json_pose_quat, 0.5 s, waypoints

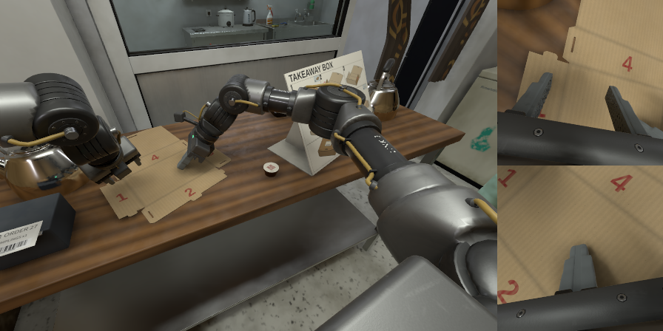R 663 -99 17, 21 61 -76, 95 -32 0, 0. L 662 51 58, 58 -3 -82, 28 -93 23, 70. Base. Head -29 40. Camera 123 -40 439, 67 -37 -65, -48 -88 0
{"right": {"position": [0.663, -0.099, 0.017], "rotation": [0.201, -0.761, -0.549, -0.280], "gripper": 0.000}, "left": {"position": [0.662, 0.051, 0.058], "rotation": [0.070, 0.938, 0.169, 0.295], "gripper": 0.070}, "base": [0.000, 0.000, 0.000], "head": [-0.501, 0.703]}

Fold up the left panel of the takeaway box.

{"right": {"position": [0.663, -0.100, 0.013], "rotation": [0.202, -0.762, -0.549, -0.278]}, "left": {"position": [0.652, 0.057, 0.033], "rotation": [-0.038, 0.949, 0.137, 0.281], "gripper": 0.025}}
